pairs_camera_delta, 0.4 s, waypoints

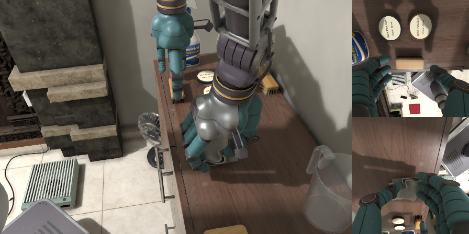R 103 91 758, -4 62 79, -99 10 -12, 49, tips 0 -41 232, 37 33 235, 0 36 235, -37 33 235. L -4 -134 975, 3 74 67, 10 67 -74, 131, tips 0 81 232, 37 -78 235, 0 -78 235, -37 -78 234. Camera 631, -4 -74 -67

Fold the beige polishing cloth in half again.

R: position x=+6 y=+1 z=+2 rotation rx=+0.1 ry=+0.2 rz=-0.1 grip=-15 thumb thumb_x=+0 thumb_y=+8 thumb_z=+0 index index_x=+0 index_y=-10 index_z=+0 middle middle_x=+0 middle_y=-8 middle_z=+0 ring ring_x=+0 ring_y=-10 ring_z=+0 | L: position x=+0 y=+0 z=+0 rotation rx=+0.0 ry=-0.1 rz=+0.1 grip=+1 thumb thumb_x=+0 thumb_y=+1 thumb_z=+0 index index_x=+0 index_y=+0 index_z=+0 middle middle_x=+0 middle_y=+0 middle_z=+0 ring ring_x=+0 ring_y=+0 ring_z=+0
